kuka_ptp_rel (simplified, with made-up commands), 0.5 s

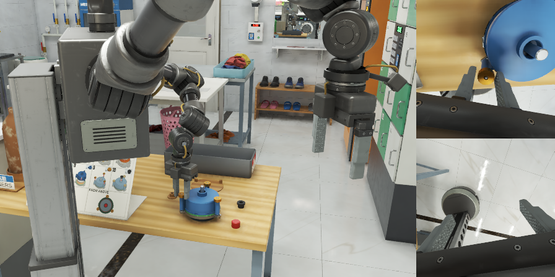R joints -18 131 19 112 -69 33 132, 416 -478 505, 0 0 -100, 0 -100 0, 110. L joints 66 36 -118 126 -66 -40 41, 288 242 95, 0 0 -100, 69 -72 0, 33. Torso joints 893. Base. Camera 30 -1045 765, 25 91 -33, 96 -26 1

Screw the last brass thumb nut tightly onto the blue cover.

R: PTP_REL {A1 -0.21, A2 -0.18, A3 -0.01, A4 0.16, A5 0.16, A6 -0.33, A7 0.15}
L: PTP_REL {A1 -1.44, A2 0.43, A3 1.88, A4 -0.57, A5 -1.19, A6 -0.19, A7 52.30}
SET_torso({t1 2.4})
